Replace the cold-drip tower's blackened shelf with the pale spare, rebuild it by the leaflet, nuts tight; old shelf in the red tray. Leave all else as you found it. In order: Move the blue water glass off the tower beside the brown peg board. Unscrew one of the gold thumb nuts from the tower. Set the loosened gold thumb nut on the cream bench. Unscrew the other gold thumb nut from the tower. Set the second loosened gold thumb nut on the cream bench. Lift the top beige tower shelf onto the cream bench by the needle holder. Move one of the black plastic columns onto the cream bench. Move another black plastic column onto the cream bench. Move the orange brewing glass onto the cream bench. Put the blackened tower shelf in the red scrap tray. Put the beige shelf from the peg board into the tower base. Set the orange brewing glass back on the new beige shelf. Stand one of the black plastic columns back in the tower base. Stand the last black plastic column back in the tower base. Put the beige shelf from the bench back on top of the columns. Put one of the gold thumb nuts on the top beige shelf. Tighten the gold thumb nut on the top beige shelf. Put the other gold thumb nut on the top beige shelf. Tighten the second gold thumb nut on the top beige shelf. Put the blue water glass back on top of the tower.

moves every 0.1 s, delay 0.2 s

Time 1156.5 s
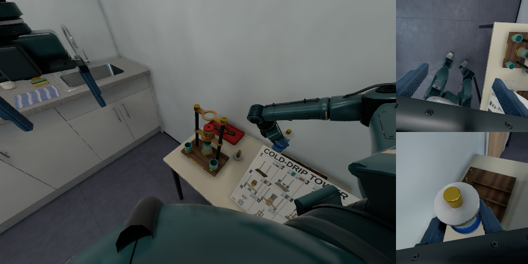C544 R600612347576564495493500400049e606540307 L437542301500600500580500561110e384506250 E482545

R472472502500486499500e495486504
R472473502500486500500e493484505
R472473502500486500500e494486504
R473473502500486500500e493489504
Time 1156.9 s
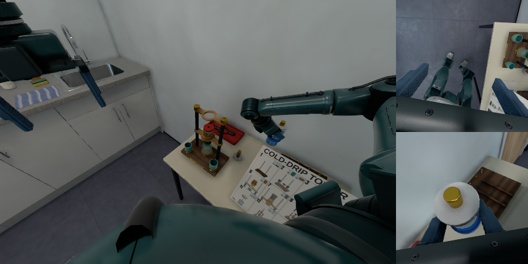C544 R588600348576564511515500401049e605535308 L437542301500600500580500561110e384506250 E482545

R472472502500486500500
R472473501500486500500
R472474501500486499500
R472473502500486499500
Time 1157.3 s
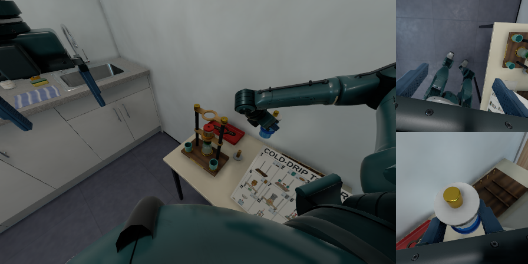C544 R576588349572564527535500406049e602529310 L437541301500600500580500561110e384506250 E482545

R471473502500486500500e488482505
R471473501500486500500e488474503
R472473501500487500500e486472502
R472473501500486500500e488476500
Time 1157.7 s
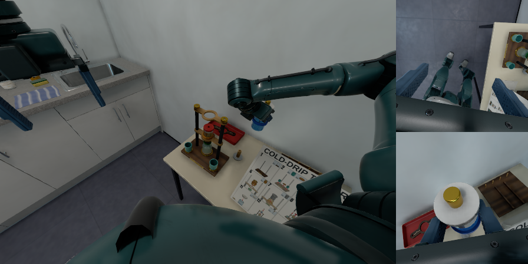C544 R563577350564564542554500416049e598522312 L437541301500600500580500561110e384506250 E482545

R473475501500486500500
R476478501500486500500e492484498
R479482502500484500500e497482494
R481486502500483499500e501487494
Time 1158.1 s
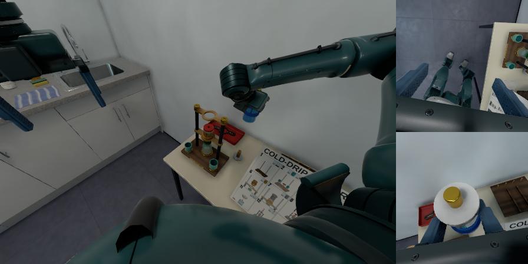C544 R552566351554564554570500429049e593513311 L437542301500600500580500561110e384506250 E482545

R480488501500484499500e500492496
R476488501500486500500e496492499
R469492500500488501500e487492504
R463497500500489501500e479492509
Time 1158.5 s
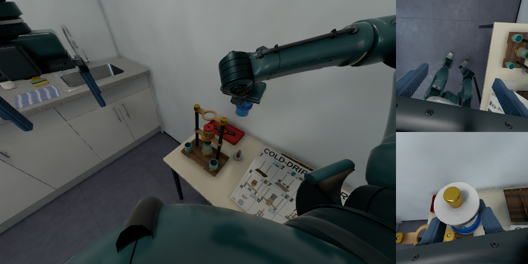C544 R543560351540564566585500448049e592508310 L437541301500600500580500561110e384506250 E482545

R461505500500489500500e475496512
R463512500500489500500e475500512
R466518499500488500500e477503511
R469521499500488500500e480506511
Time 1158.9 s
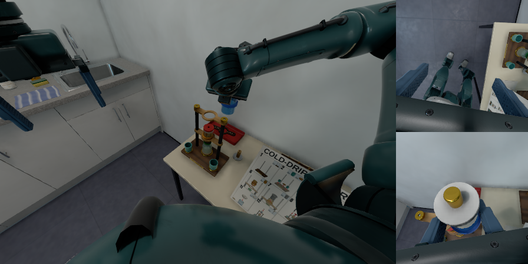C544 R528560352529564571593500463049e582507314 L437542301500600500580500561110e384506250 E482545

R474519499500489501500
R480515499500491501500
R489508499e496509505
hold
